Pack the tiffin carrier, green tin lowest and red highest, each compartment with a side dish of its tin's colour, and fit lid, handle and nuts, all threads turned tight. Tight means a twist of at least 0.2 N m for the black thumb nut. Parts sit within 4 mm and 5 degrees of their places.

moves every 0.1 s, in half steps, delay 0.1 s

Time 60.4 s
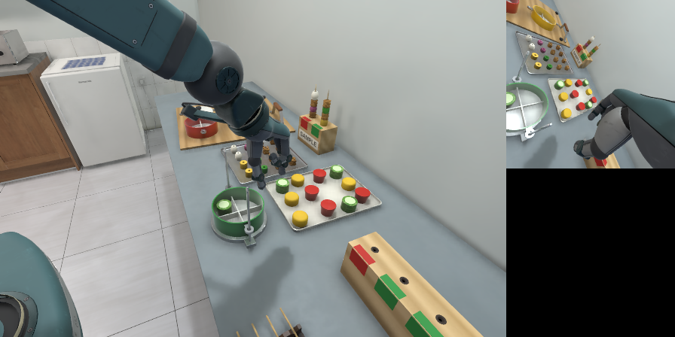C535 R505575353507599488567504574028t515517624i515577625m506543574e425473291

R409504583499470502500
R410516581499470502500
R413530578500472500500
R423556567502476501500
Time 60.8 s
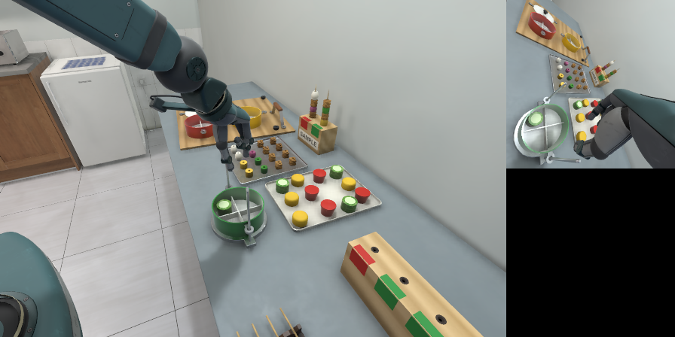C535 R488576370510599489549505587028t515517624i515577625m506543574e424473293

R437578553502482501500
R458584538502488501500
R475578521500492500500
R488556508
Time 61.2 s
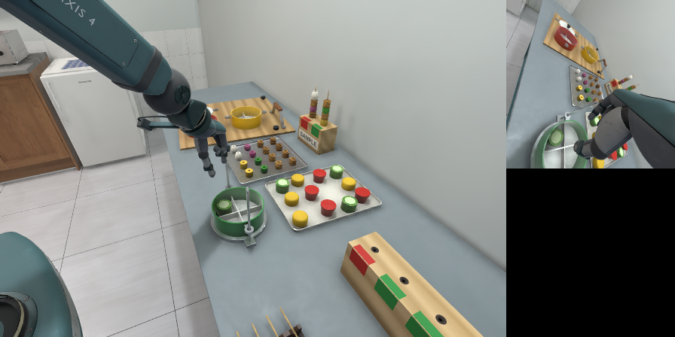C535 R476590381511599490537505593028t515517624i515577625m506543574e428475303

R494534504
R497516503
R497506501
hold
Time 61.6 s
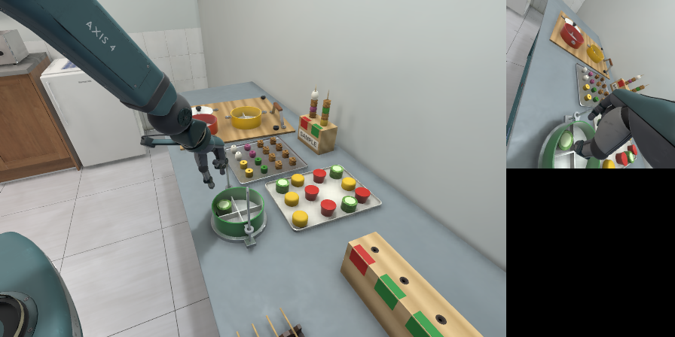C535 R474598382512599491535505593028t515517624i515577625m506543574e431478309

hold
R506514496500502500500
R512532492500504500500
R517548489500506500500
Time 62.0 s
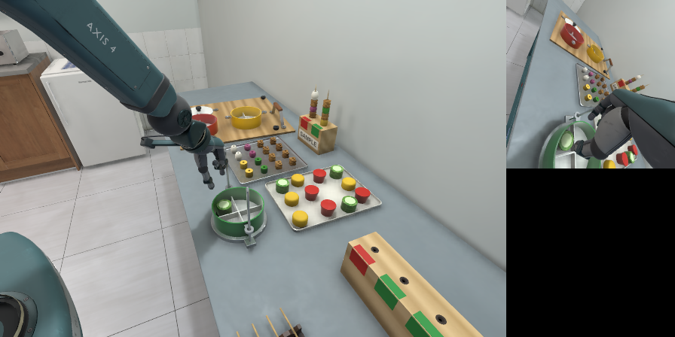C535 R474599382512599491536505593028t515517624i515577625m506543574e431478310

R519556488500506500500
R515546489
R512530492500502500500
R506512496500502500500
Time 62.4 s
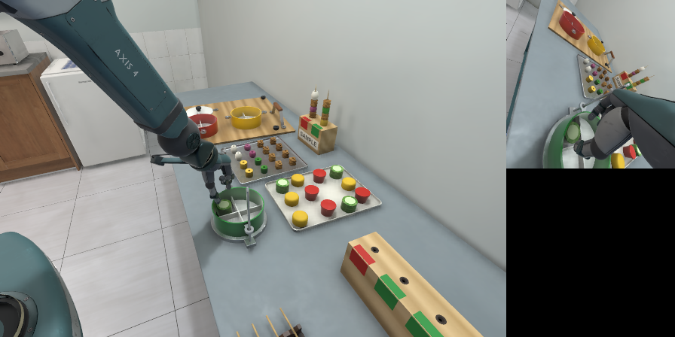C535 R478609380511599490539505592028t515517624i515577625m506543574e437482316

R503504499
hold
hold
R500504500
R501512498
